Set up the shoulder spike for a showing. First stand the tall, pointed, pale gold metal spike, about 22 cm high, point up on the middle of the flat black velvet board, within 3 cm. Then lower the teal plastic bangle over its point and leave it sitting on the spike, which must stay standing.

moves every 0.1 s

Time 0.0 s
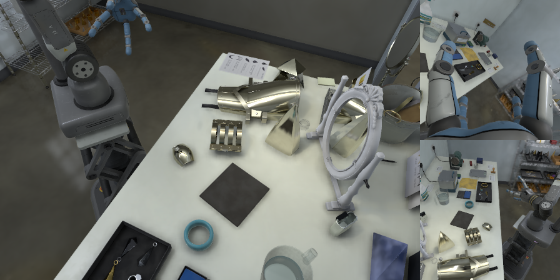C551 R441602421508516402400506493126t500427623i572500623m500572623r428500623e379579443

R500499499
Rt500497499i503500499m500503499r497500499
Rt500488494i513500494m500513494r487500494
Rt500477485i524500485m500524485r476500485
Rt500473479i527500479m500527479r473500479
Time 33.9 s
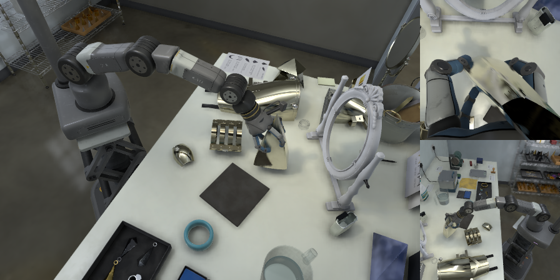C551 R547680389559578478436528429062t500454622i534500622m500530623r464500623e451626427

R476494473501507502500t500534490i465502484m495460474r547502471
R471495468502508502500i465502484m495460473r547502471
R468495466503509503500i465502484m495460473r547502471
R466497466503509503500i465502484m495460473r547502471
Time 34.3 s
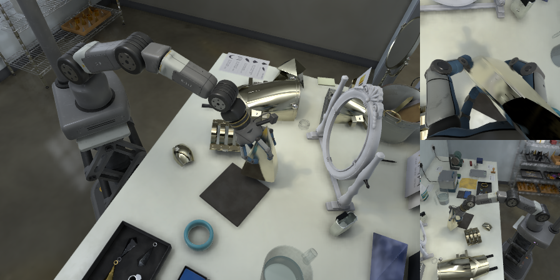C551 R536679376553581474427528438062t500454622i534500622m500530623r464500623e446620422

R466501469502509503500i466502484m495460473r547502471
R468504474502508503500i466503485m494460473r547502471
R472505478502507502500i466503485m494459473r547502471
R479508484501505501500i466503485m494459473r547502471
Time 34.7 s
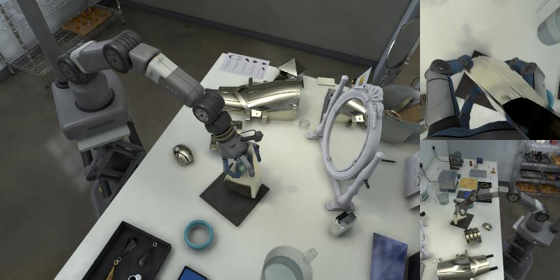C551 R523681364546584471419527448062t500454622i534500622m500530623r464500623e441615418

R485510489500504501500i466503485m494459472r547502470
R490510494i467503485m494459472r548502470
R494509497500501500500i467503485m494459472r547502471
R497507499i467503485m494459472r547502471
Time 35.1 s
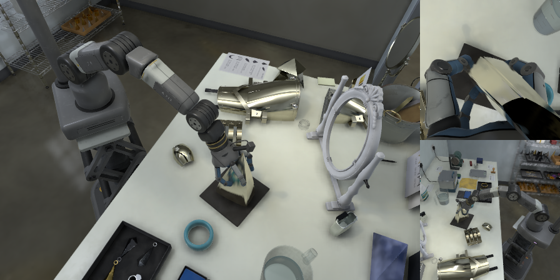C551 R518686361545584469417526451062t500454622i534500622m500530623r464500623e440615416

R498505499i467503485m494459472r547503471
R498502500t500533490i467503486m493459472r547503471
Ri468503486m493459472r547503471
Ri468503486m493459472r547503471
Ri468503486m493459472r547503471
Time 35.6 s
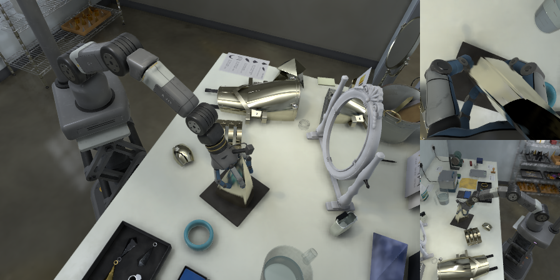C551 R518688361545584469417526451062t500454622i534500622m500529623r464500623e440616416

Ri468504487m493459472r547503471
R499500500i469504487m493459472r547503471
R499501500t500526494i476502491m497465480r539502481
Rt500509499i491501498m497487496r515501496
Rt500499500i501500500m500501500r499500500
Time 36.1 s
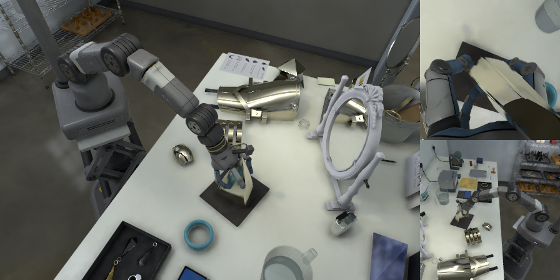C551 R518688361545584469417526451063t500453622i534500622m500530623r464500623e440616415

Rt500497500i503500500m500503500r497500500
Rt500496500i504500500m500505500r495500500
R499500500t500484500i522500500m500528499r478500499
Rt500474499i533500500m500541498r468500499
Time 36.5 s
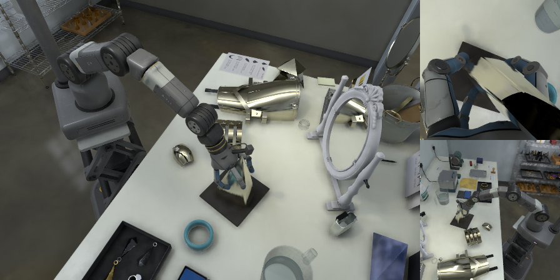C551 R518688361545584469417526451079t500446623i541500623m500538623r457500623e440616416

Rt500470494i537500497m500542496r464500496
Rt500483495i526500496m500526495
Rt500495498
hold
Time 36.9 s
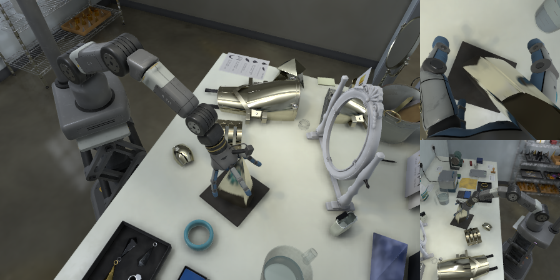C551 R518688361545584469417526451126t500419619i578500620m500578620r422500620e440616415

hold
hold
hold
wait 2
R494496504501502499500
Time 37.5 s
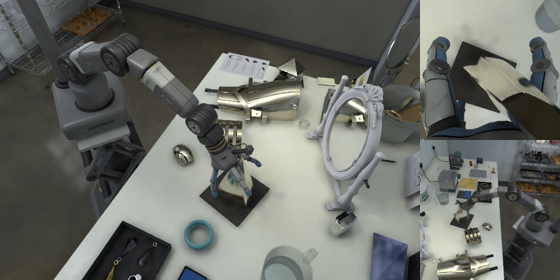C551 R518688361545584469417526451126t500421619i579500620m500579619r421500619e440616415

R487493508501503499500
R479488514501504498500
R473485519502506496500
R466482523503507495500
